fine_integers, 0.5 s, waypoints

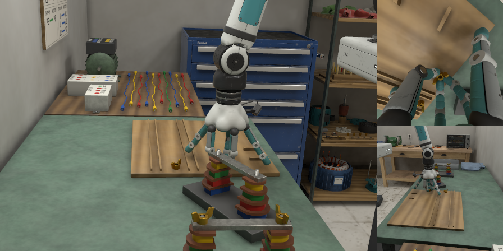R 478 45 30, 0 0 -100, 38 92 0, 12, tips 0 -14 146, 99 -32 141, 8 12 146, -8 11 146, -101 -33 139. Base. Camera 671 1071 451, -9 -95 -31, -100 9 4
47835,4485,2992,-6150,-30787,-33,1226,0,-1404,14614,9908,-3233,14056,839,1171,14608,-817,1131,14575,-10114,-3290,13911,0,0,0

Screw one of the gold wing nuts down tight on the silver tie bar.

47848,4491,6073,-6296,-30807,-10,0,0,-621,14166,9740,-3170,14177,444,574,14263,-477,598,14237,-9616,-3107,14223,12,10,6
